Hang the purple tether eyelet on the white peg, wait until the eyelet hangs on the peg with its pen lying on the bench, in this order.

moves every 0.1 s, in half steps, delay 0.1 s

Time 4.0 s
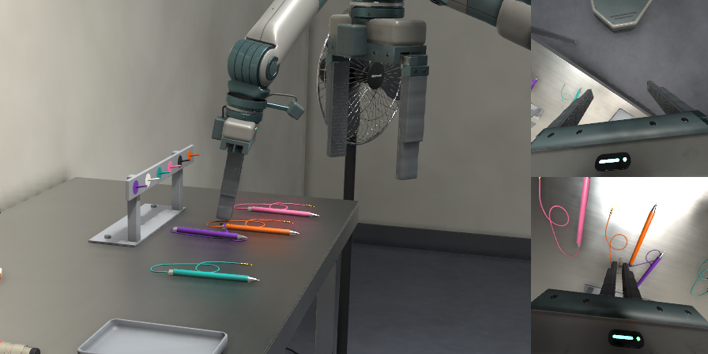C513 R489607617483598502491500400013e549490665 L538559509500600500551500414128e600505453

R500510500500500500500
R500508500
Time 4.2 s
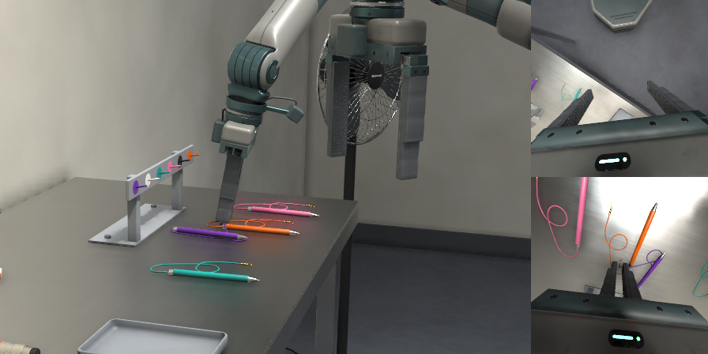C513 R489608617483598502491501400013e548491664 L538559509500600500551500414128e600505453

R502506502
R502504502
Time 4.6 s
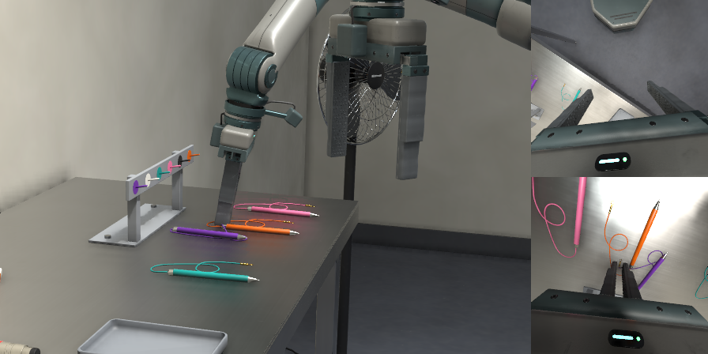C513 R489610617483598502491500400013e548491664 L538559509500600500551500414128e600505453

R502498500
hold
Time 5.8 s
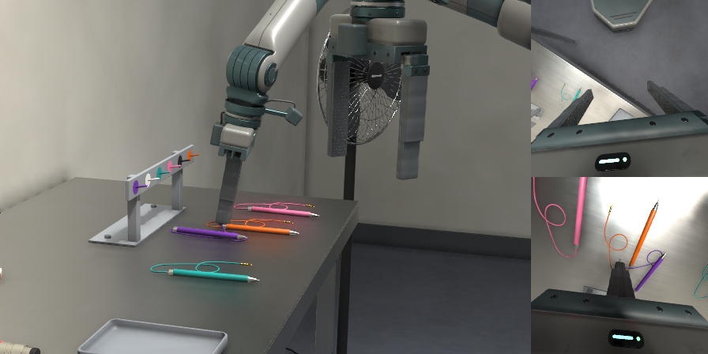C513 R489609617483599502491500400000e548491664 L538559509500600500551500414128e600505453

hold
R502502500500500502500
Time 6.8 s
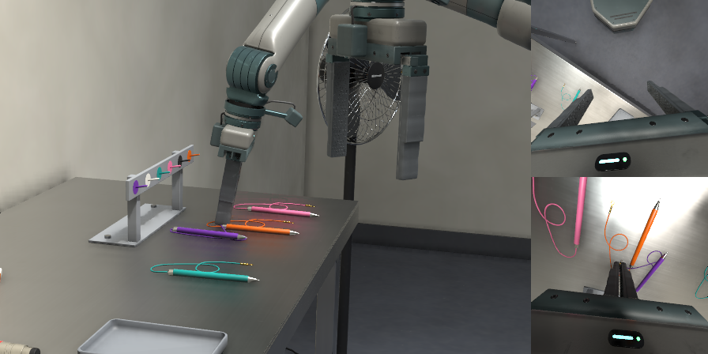C513 R488609617483598502491500400004e548491665 L538559509500600500551500414128e600505453

R504486499501500506500
R504482499499500510500
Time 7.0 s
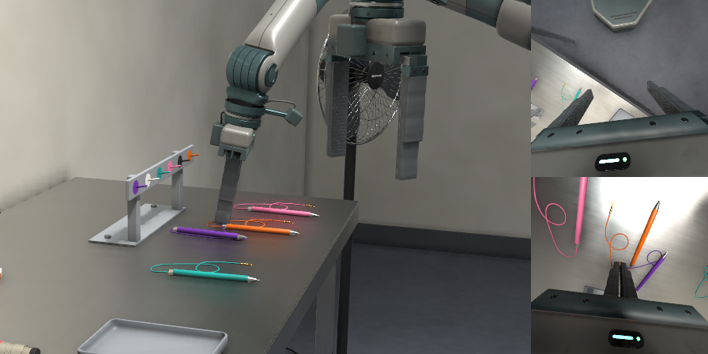C513 R489609617481598502491500400013e549491665 L538559509500600500551500414128e600505453

R504482499499500510500
R504486501501500510500
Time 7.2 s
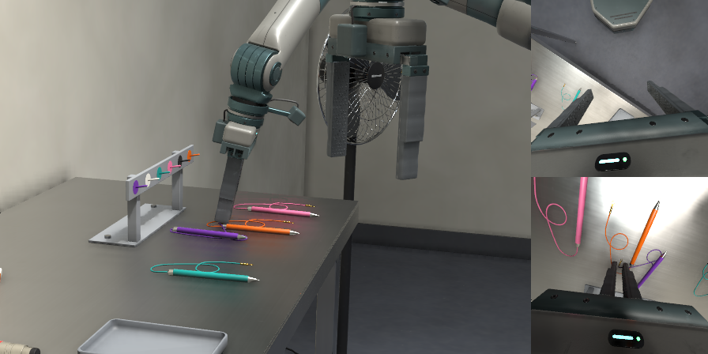C513 R489607617478598502491500400013e550490666 L538559509500600500551500414128e600505453

R502490502
hold
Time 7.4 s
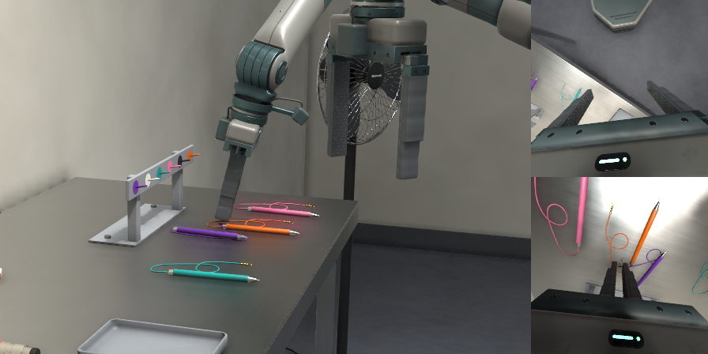C513 R489607617476597502491500400013e550490667 L538559509500600500551500414128e600505453

hold
hold
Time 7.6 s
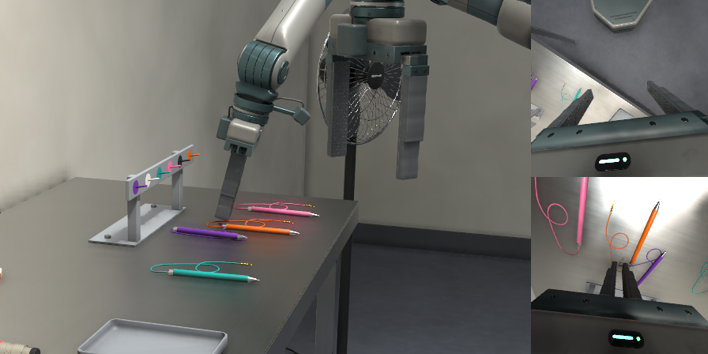C513 R489607617476597503491500400013e550489667 L538559509500600500551500414128e600505453

hold
hold
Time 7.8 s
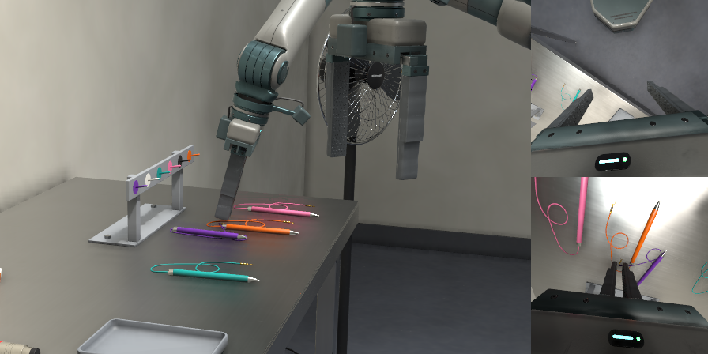C513 R489607617476597503491500400013e550489667 L538559509500600500551500414128e600505453

hold
hold
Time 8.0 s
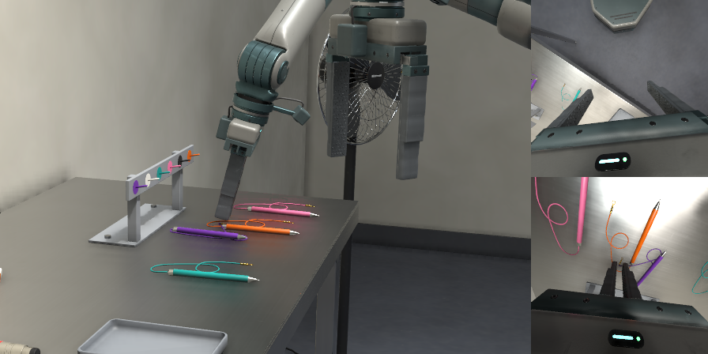C513 R489607617476597503491500400013e550489667 L538559509500600500551500414128e600505453

hold
hold
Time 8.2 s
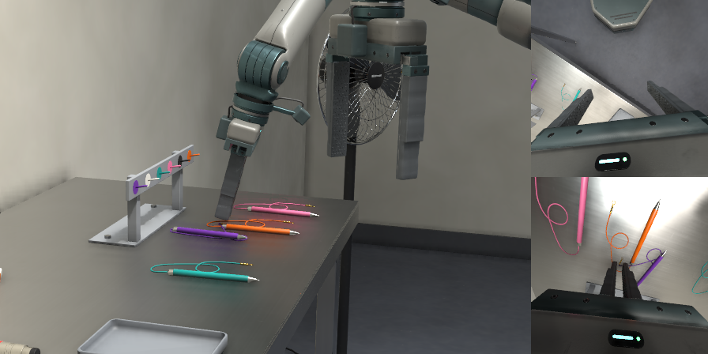C513 R489607617476597503491500400013e550489667 L538559509500600500551500414128e600505453

hold
R502500500498504500496
R500504500498512500500
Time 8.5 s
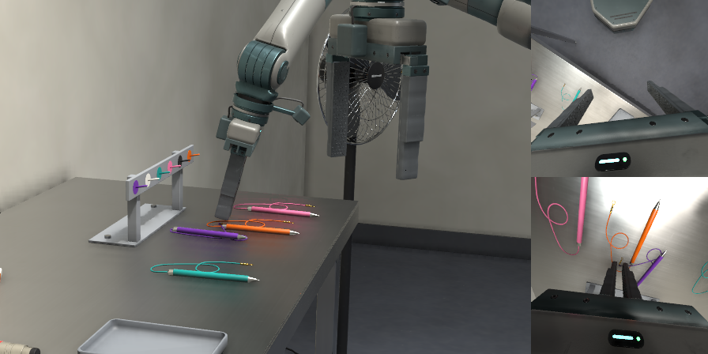C513 R489607617476597503491500400013e550490667 L538559509500600500551500414128e600505453

R500506500498516500500
R500508500
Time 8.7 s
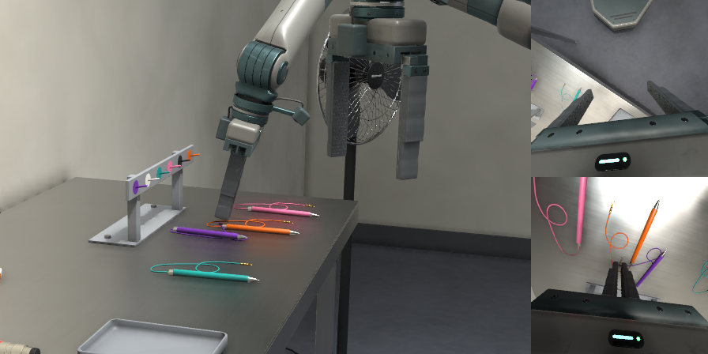C513 R488607617476597503487500401008e550490666 L538559509500600500551500414128e600505453

R500506498
R500506500
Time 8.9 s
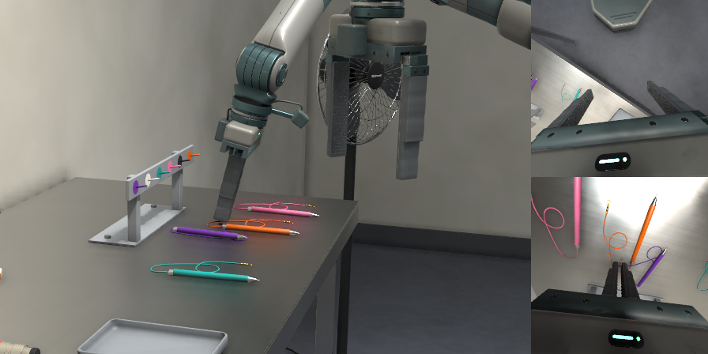C513 R488608617476597503484499401008e549490665 L538559509500600500551500414128e600505453

R500504500
R502504500
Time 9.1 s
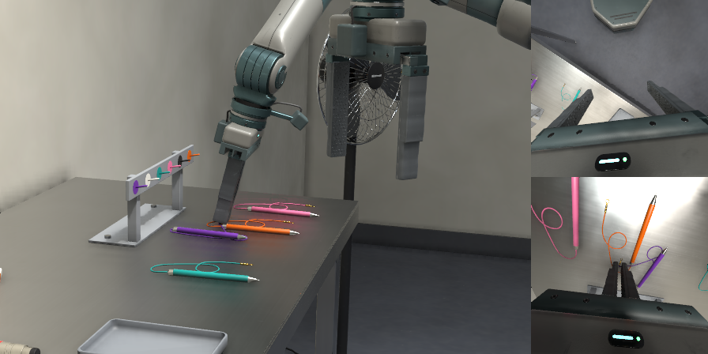C513 R488609617476597503484499401008e549490665 L538559509500600500551500414128e600505453

R502504500
R502502500
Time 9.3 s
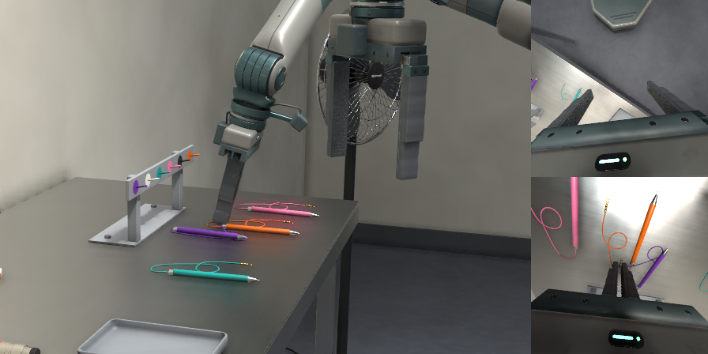C513 R488609617476597503484499401008e549491665 L538559509500600500551500414128e600505453

R500502500
R502496500
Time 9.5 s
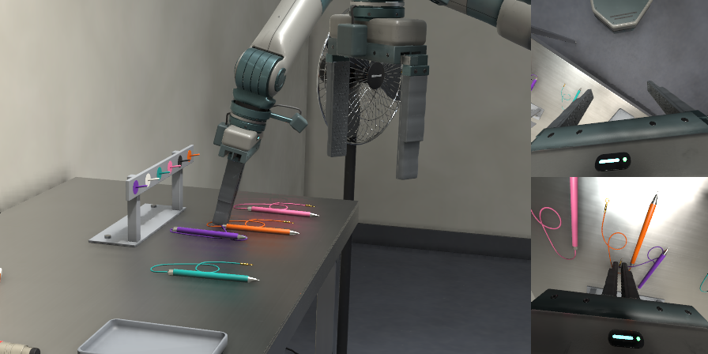C513 R488609617476597503484499401008e549491665 L538559509500600500551500414128e600505453

hold
hold
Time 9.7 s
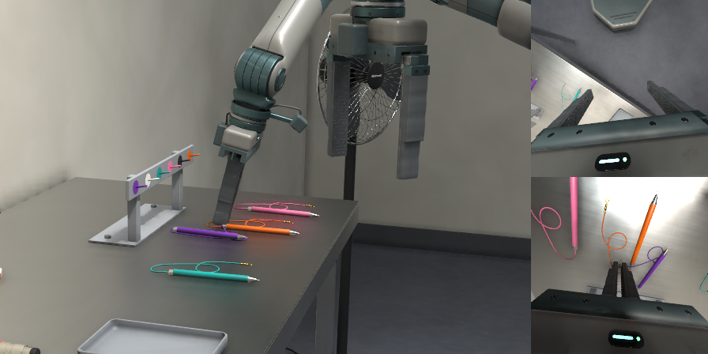C513 R488609617476597503484499401008e549491665 L538559509500600500551500414128e600505453

hold
hold
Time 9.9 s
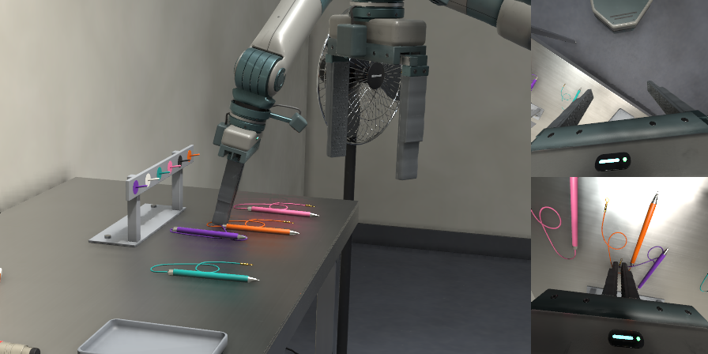C513 R488609617476597503484499401008e549491665 L538559509500600500551500414128e600505453

hold
R502498500
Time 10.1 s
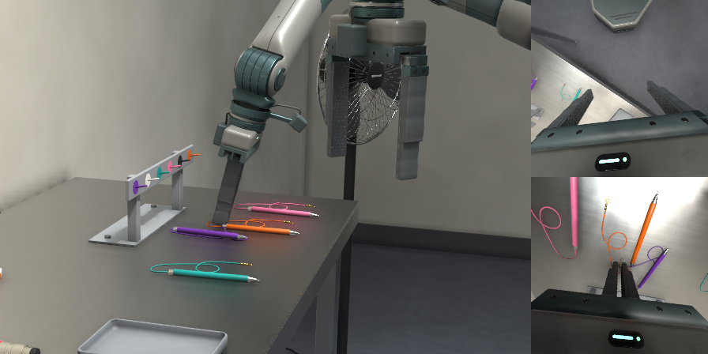C513 R488609617476597503484499401008e549491665 L538559509500600500551500414128e600505453

R502500500
hold
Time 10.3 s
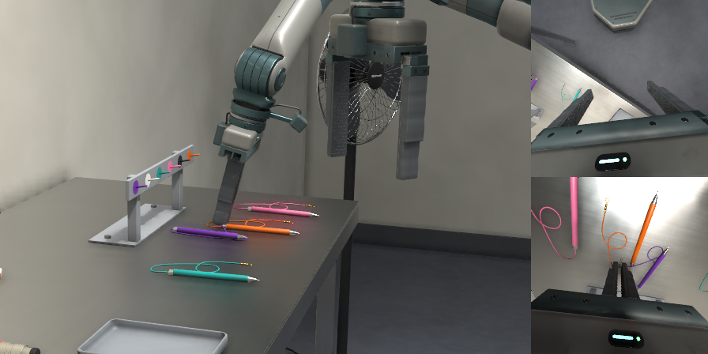C513 R488609617476597503484499401008e549491665 L538559509500600500551500414128e600505453

hold
hold
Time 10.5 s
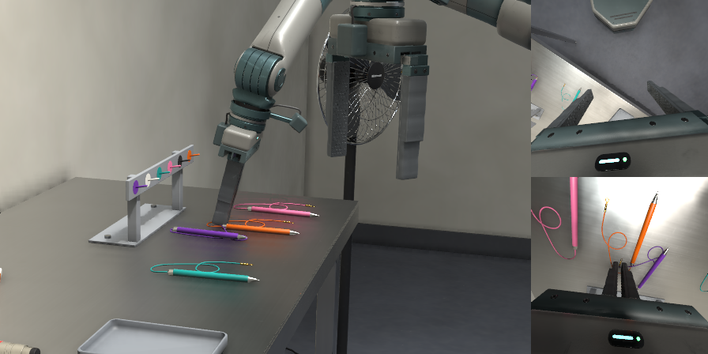C513 R488609617476597503484499401008e549491665 L538559509500600500551500414128e600505453

R502502500
R502502500500500500492
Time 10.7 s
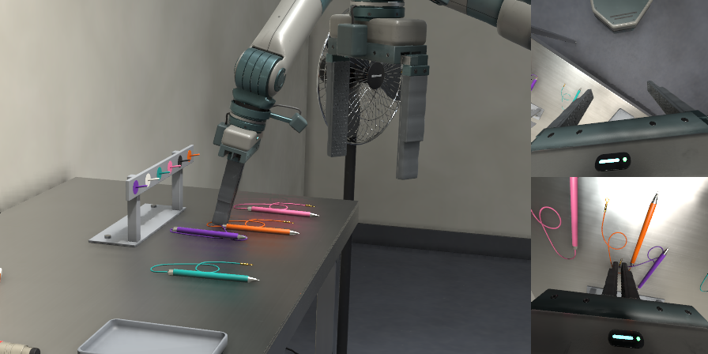C513 R488609617476597503484499401008e549491665 L538559509500600500551500414128e600505453

hold
hold
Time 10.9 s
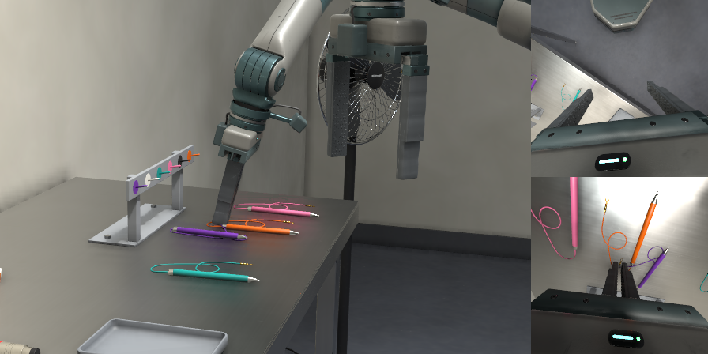C513 R488609618476597504484500401001e548491665 L538559509500600500551500414128e600505453

hold
hold
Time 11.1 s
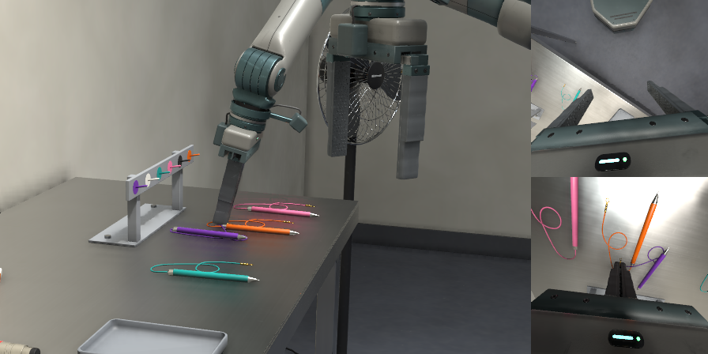C513 R488610617476597504484500401002e548491665 L538559509500600500551500414128e600505453

hold
hold
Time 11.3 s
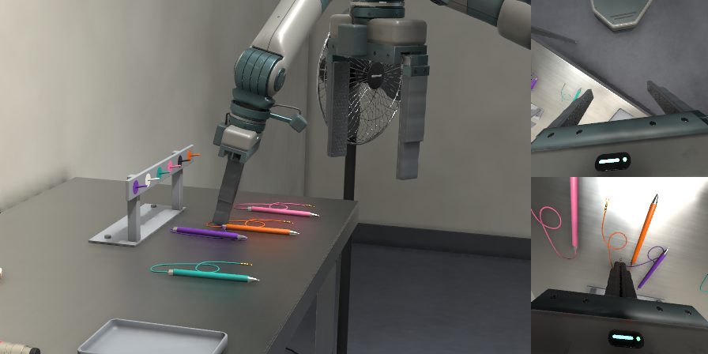C513 R488610617476597504484500401002e548491665 L538559509500600500551500414128e600505453

hold
R502498500
